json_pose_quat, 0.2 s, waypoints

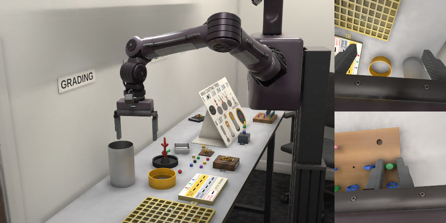R 9 -795 40, 36 -9 -93, -26 -97 -1, 21. L 485 394 273, -1 0 -100, 100 0 -1, 110. Base. Camera 134 1566 696, 20 -94 -27, -98 -20 -2
{"right": {"position": [0.009, -0.795, 0.040], "rotation": [0.022, 0.973, -0.128, 0.189], "gripper": 0.021}, "left": {"position": [0.485, 0.394, 0.273], "rotation": [0.003, -0.707, -0.707, 0.001], "gripper": 0.110}, "base": [0.000, 0.000, 0.000]}

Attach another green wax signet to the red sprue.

{"right": {"position": [0.009, -0.795, 0.048], "rotation": [0.017, 0.973, -0.128, 0.193], "gripper": 0.020}, "left": {"position": [0.485, 0.395, 0.273], "rotation": [0.002, -0.707, -0.707, 0.001]}, "base": [-0.001, 0.000, 0.000]}
